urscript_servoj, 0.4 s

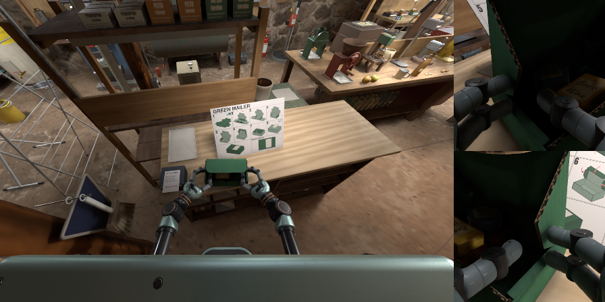R joints -17 -3 89 101 -33 -35, 494 -94 942, 84 52 -13, 54 -81 24, 20, tips 0 -15 144, 12 23 146, -12 21 145. L joints -17 -3 89 101 -32 -35, 492 98 940, 85 -51 -14, -53 -81 -24, 22, tips 0 15 144, 12 -24 146, -12 -23 146. Torso joints 865. Base. Head 0 53. Camera 126 0 1618, 60 0 -80, 0 -100 0
servoj([-0.2969, -0.0599, 1.5542, 1.7596, -0.5680, -0.6172]) # right
rq_move(214) # right
set_thumb([0.000, -0.015, 0.144]) # right
set_index([0.012, 0.023, 0.146]) # right
set_middle([-0.012, 0.021, 0.145]) # right
servoj([-0.3050, -0.0531, 1.5593, 1.7644, -0.5592, -0.6176]) # left
rq_move(211) # left
set_thumb([0.000, 0.015, 0.144]) # left
set_index([0.012, -0.024, 0.146]) # left
set_middle([-0.012, -0.023, 0.146]) # left
set_torso([0.865])
set_base([0.000, 0.000, 0.0000])
set_head([-0.0002, 0.9265])

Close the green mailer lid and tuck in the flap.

servoj([-0.3663, 0.0426, 1.6770, 1.7788, -0.5534, -0.5196]) # right
rq_move(203) # right
set_thumb([0.000, -0.022, 0.145]) # right
set_index([0.012, 0.021, 0.146]) # right
set_middle([-0.012, 0.022, 0.146]) # right
servoj([-0.3753, 0.0497, 1.6852, 1.7820, -0.5442, -0.5197]) # left
rq_move(203) # left
set_thumb([0.000, 0.022, 0.146]) # left
set_index([0.012, -0.021, 0.147]) # left
set_middle([-0.012, -0.021, 0.146]) # left
set_base([0.000, 0.000, 0.0002])
